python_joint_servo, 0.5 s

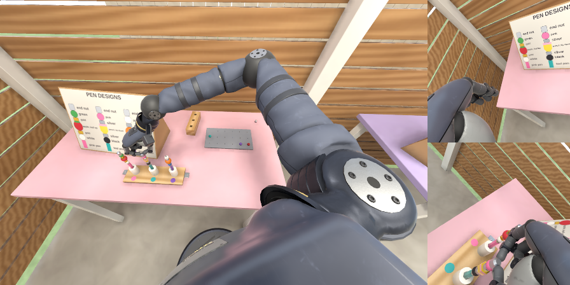R joints 96 28 -108 99 90 -37 4, 518 13 159, 0 0 -100, 39 92 0, 1, tips 17 35 106, 19 57 108, 6 44 63, -10 41 57, -22 41 52. L joints 102 76 -59 115 87 -99 38, 444 353 441, 0 0 -100, -100 0 0, 96, tips 15 12 123, 21 -106 124, 4 -106 125, -13 -107 122, -28 -104 102. Torso joints 715. Base. Head -34 52. Camera 112 -42 620, 51 -35 -79, -56 -83 0
right.servo_j([1.668, 0.483, -1.885, 1.723, 1.569, -0.651, 0.075])
right.gripper.move(0.001)
right.move_thumb(0.017, 0.035, 0.106)
right.move_index(0.019, 0.057, 0.108)
right.move_middle(0.006, 0.044, 0.063)
right.move_ring(-0.010, 0.041, 0.057)
right.move_little(-0.022, 0.041, 0.052)
left.servo_j([1.780, 1.319, -1.027, 2.010, 1.526, -1.724, 0.659])
left.gripper.move(0.096)
left.move_thumb(0.015, 0.012, 0.123)
left.move_index(0.021, -0.106, 0.124)
left.move_middle(0.004, -0.106, 0.125)
left.move_ring(-0.013, -0.107, 0.122)
left.move_little(-0.028, -0.104, 0.102)
torso.move(0.715)
base.move(0.000, 0.000, 0.000)
head.move(-0.595, 0.904)

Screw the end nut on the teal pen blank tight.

right.servo_j([1.698, 0.411, -1.912, 1.894, 0.951, -0.980, 1.271])
right.gripper.move(0.000)
right.move_thumb(0.019, 0.045, 0.101)
right.move_index(0.020, 0.048, 0.104)
right.move_middle(0.006, 0.045, 0.062)
right.move_ring(-0.011, 0.042, 0.056)
right.move_little(-0.022, 0.042, 0.051)
left.servo_j([1.779, 1.320, -1.027, 2.008, 1.526, -1.722, 0.657])
